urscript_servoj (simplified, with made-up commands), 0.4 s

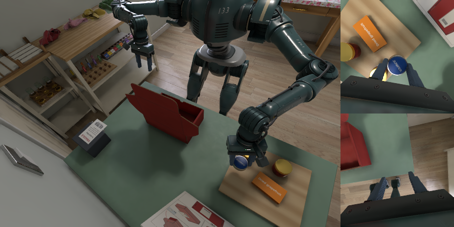R joints 96 66 -86 133 87 -91 66, 371 -238 159, 21 0 -98, 1 -100 0, 60. L joints 75 49 -72 77 70 -87 55, 578 356 85, 19 9 -98, 48 -88 1, 50. Torso joints 391. Base. Camera 855 338 704, -43 -42 -80, -55 82 -14
right: servoj([1.6743, 1.1542, -1.5022, 2.3151, 1.5185, -1.5804, 1.1492])
right: rq_move(116)
left: servoj([1.3130, 0.8573, -1.2482, 1.3477, 1.2143, -1.5263, 0.9553])
left: rq_move(139)
set_torso([0.391])
set_base([0.000, 0.000, 0.0000])

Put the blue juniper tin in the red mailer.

left: servoj([1.3375, 0.8538, -1.2392, 1.6470, 1.2485, -1.6290, 1.0828])
left: rq_move(145)
